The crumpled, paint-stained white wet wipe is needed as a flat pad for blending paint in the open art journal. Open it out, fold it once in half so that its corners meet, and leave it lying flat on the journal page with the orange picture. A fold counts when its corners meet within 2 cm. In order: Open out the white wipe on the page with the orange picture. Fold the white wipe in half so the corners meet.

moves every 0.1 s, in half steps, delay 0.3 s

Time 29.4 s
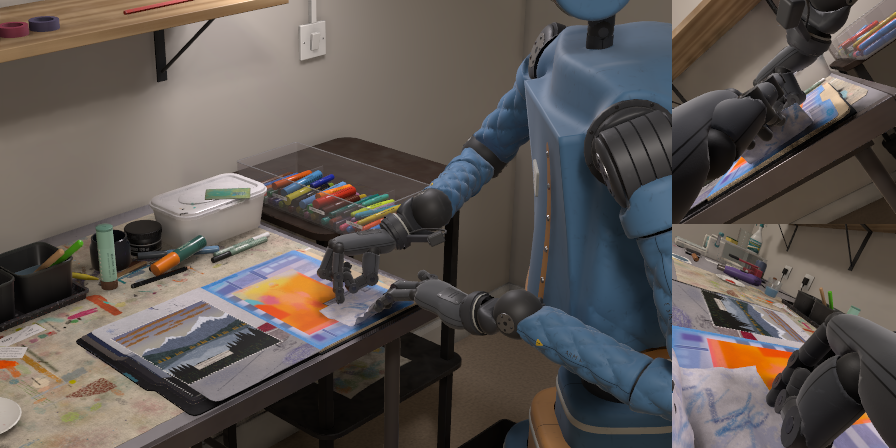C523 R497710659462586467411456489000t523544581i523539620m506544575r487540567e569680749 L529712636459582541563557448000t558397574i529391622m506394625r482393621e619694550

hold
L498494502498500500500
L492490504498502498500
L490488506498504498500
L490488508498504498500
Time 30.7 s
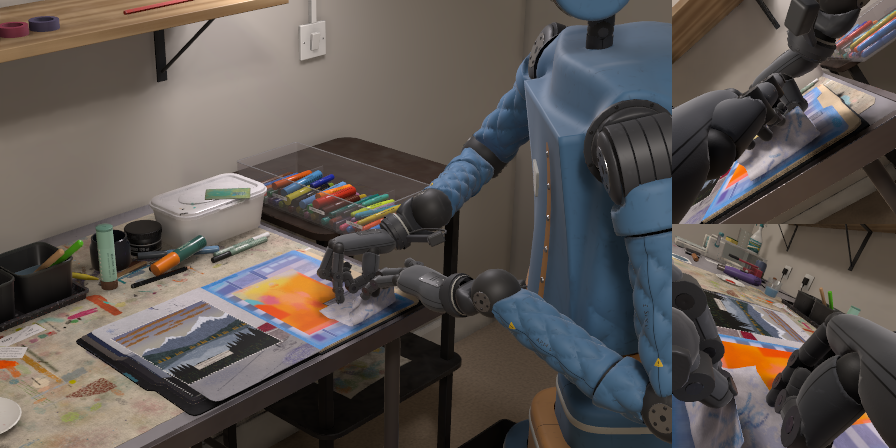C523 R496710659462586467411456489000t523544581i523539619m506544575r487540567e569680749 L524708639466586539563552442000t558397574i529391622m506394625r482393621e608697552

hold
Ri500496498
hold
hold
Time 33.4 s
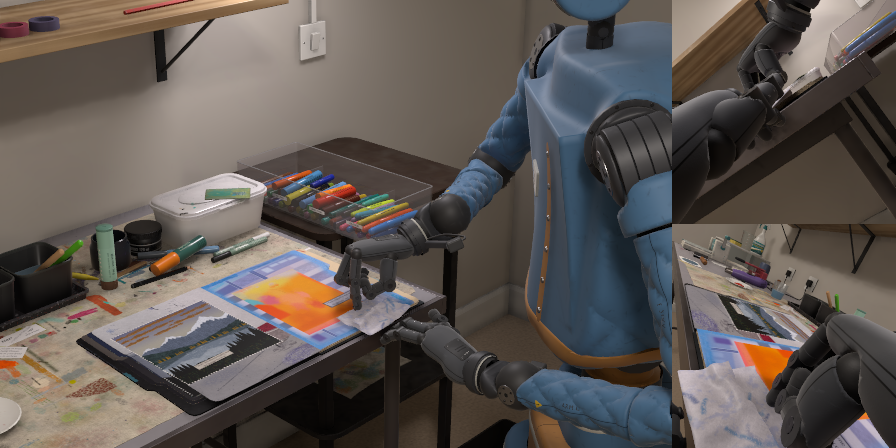C523 R504710653462586467411456489000t523544581i523539620m506544575r487540567e572685745 L530728634452569553550572452000t558397574i529391622m506394625r482393621e614692541

L504484506500488500500
L502484502498492500500
L502482500498496498500
L504482498496498494500
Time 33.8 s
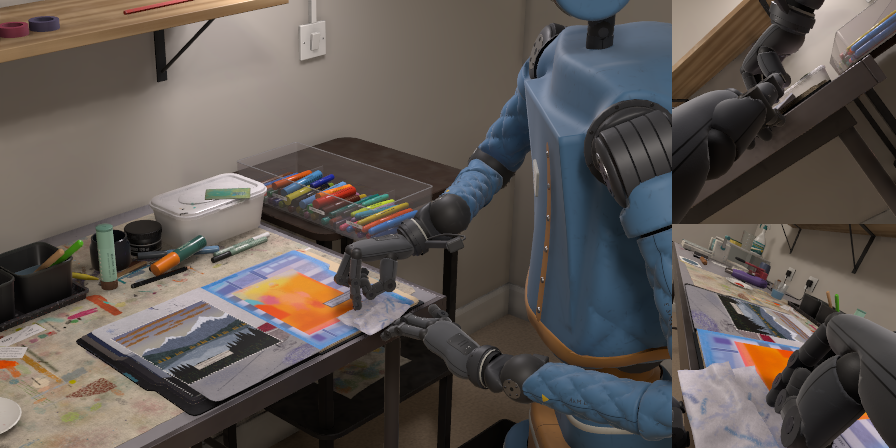C523 R504710653462586467411456489000t523544581i523539620m506544575r487540567e572685745 L531726634449570551553572455000t558397574i529391622m506394625r482393621e620692546

L504480500494498494500
L500480502494500494500
R500504502 L496482504496500494500
R496504504 L492484506496500494500
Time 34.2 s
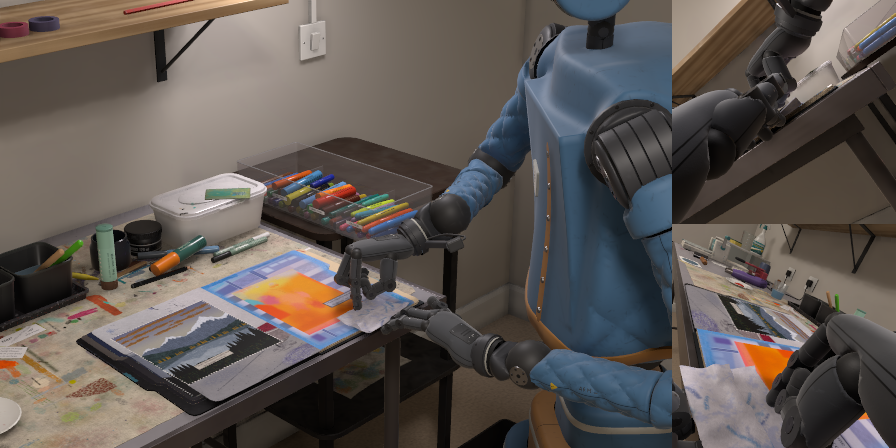C523 R504710653462586467411456489000t523544581i523539620m506544575r487540567e572685745 L531723635449572547556570455000t558397574i529391622m506394625r482393621e624692549

R492504508 L488486510494500492500
R488504514 L484486514494500492500
R484502516i500498499 L482488516494500494500
R482504516e486488512 L480490516494500494500
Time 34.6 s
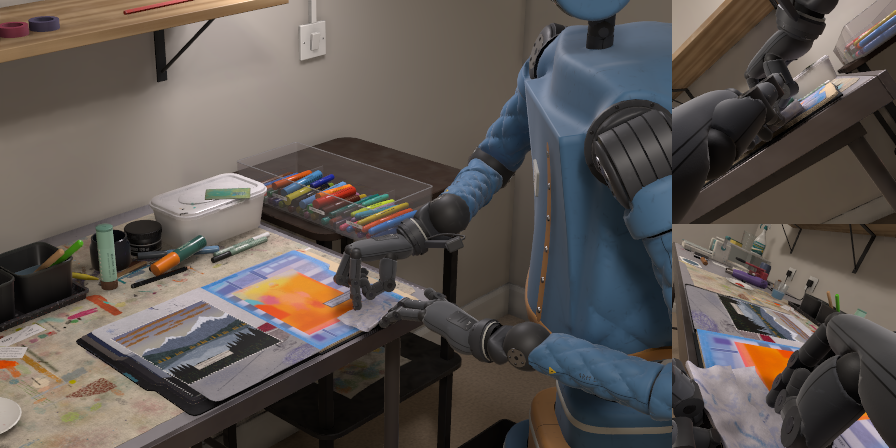C523 R503710653462586466411456489000t523544581i523538619m506544575r487540567e572684745 L530720635452576544560565453000t558397574i529391622m506394625r482393621e624692552

R484504516e488488512 L482490516494500492500
R486504514i500499500 L484490514496500494500
R488504514 L486492512496500494500e484508526
R490504510i500499500 L490494508496500494500
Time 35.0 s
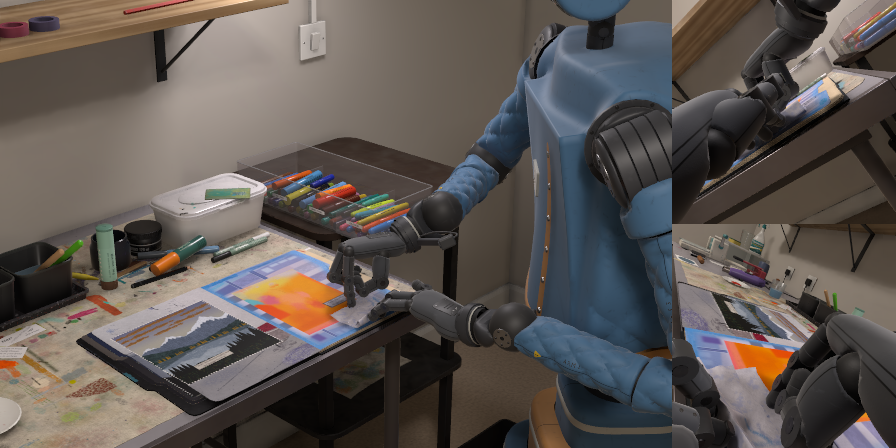C523 R500710655462586467411456489000t523544581i523537619m506544575r487540567e570682747 L526718639457581540563559450000t558397574i529391622m506394625r482393621e620695557

R492504508i500499499 L494494506496500496500
Ri500499499
Ri500500499
hold
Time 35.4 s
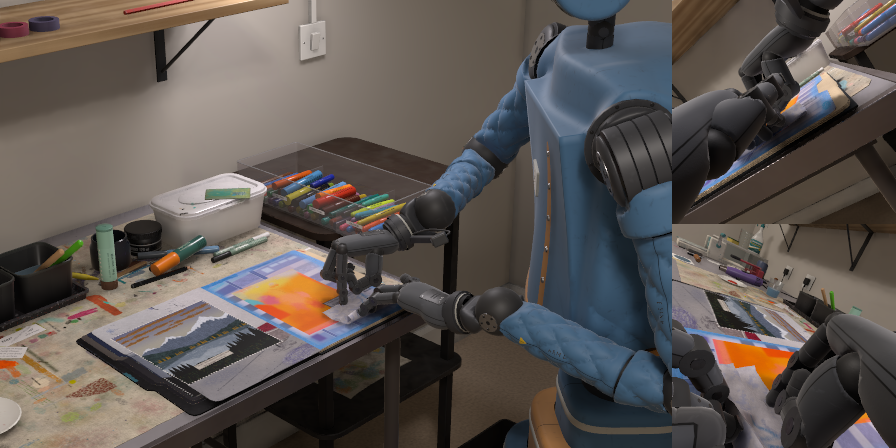C523 R498710658462586467411456489000t523543581i523539620m506544575r487540567e569681749 L523717641461584538566554448000t558397574i529391622m506394625r482393621e617697562

hold
Ri500499500
L500500502
Ri500498499 L498500506504502498500
Ri500498499 L494502506506502496500
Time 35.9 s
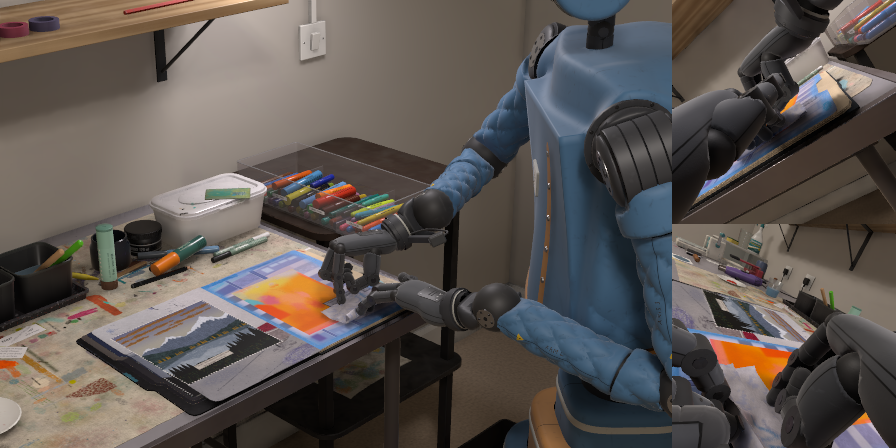C523 R497710658462586467411456489000t523544581i523539619m506544575r487540567e569680749 L523716642462585537567553447000t558397574i529391622m506394625r482393621e616698563

L494504504506502496500
R500498502 L496506504504502496500
R500490504i500497499 L500508502
R498482504504494498500 L502506500502502498500m500500499
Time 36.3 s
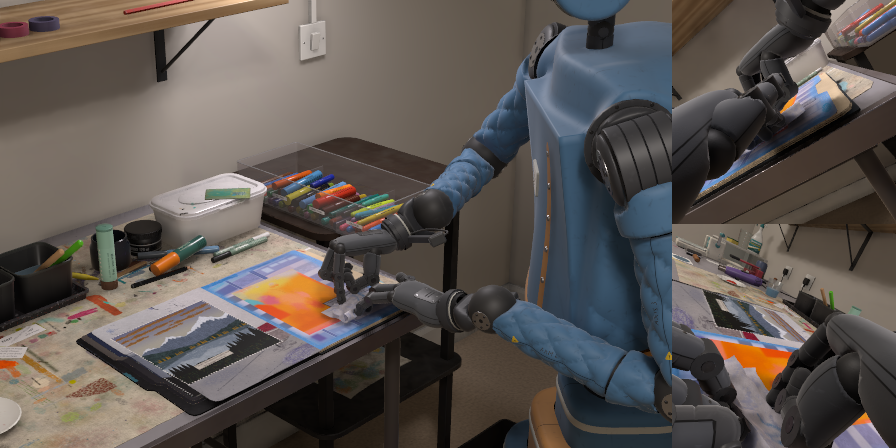C523 R497710658462586467411456489000t523544581i523539619m506544575r487540567e569680749 L522717643463584539567553448000t558397574i529391622m506394625r482393621e614698563

R496476500506482498500i500504502
R496478498506472496500i501507503 Lm500502500
R500480496508470494500i501507503 Lm500503501
R502482492508470494500 Lm500504502r500501501
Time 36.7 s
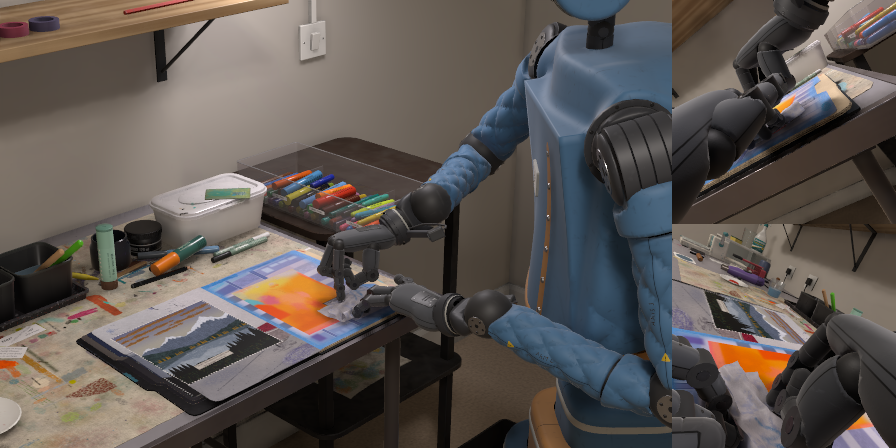C523 R497708659464587467411458485000t523544581i523539620m506544575r487540567e568679750 L521718643465584542567554449000t558397574i529391622m506393624r482393621e613698561

R506488486508470496500i500502501 Lm500505502
R506496484508472496500 L502504500m500506502r500501501
R506498484506472494500 L502504500498500498500
R508498484506470494500i500499500
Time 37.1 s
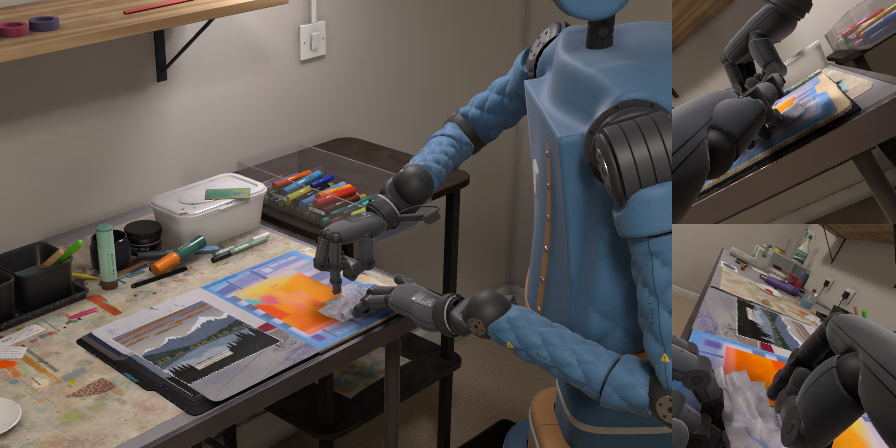C523 R497705657475591465415463463000t523544581i523547623m506544575r487540567e560670755 L521718643465584542567554449000t558397574i529391622m506394624r482393621e612698561

R508498484508470494500 Lr500500499
R506498486506478496500i500499500 Lr500499498
Lm500505500
Ri500499500 Lm500504500r500499500
